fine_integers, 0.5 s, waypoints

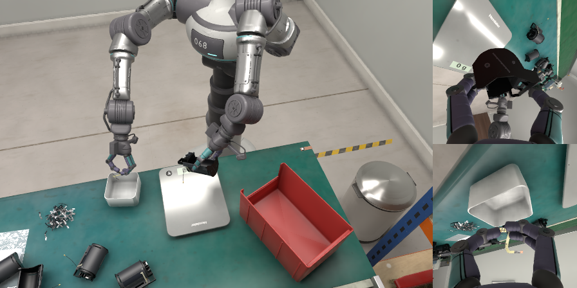R 519 -21 840, 53 23 -82, -24 96 11, 6, tips 0 -10 84, 8 5 83, -8 9 86. L 439 197 959, 48 -33 -81, 86 -1 51, 51, tips 0 32 96, 8 -31 97, -8 -30 97. Camera 809 467 1613, -52 -33 -79, -53 85 0
51890,-2113,83974,-2713,25300,2406,648,0,-1043,8359,760,540,8342,-760,930,8576,43909,19674,95901,18766,16989,1910,5133,0,3193,9583,760,-3146,9695,-760,-2993,9694

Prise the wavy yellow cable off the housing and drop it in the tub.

52014,-2147,82849,-2726,25287,2403,0,0,-786,8224,760,559,8355,-760,500,8341,40314,31089,96119,19710,17459,-152,3642,0,780,9128,760,-848,9296,-760,-798,9295
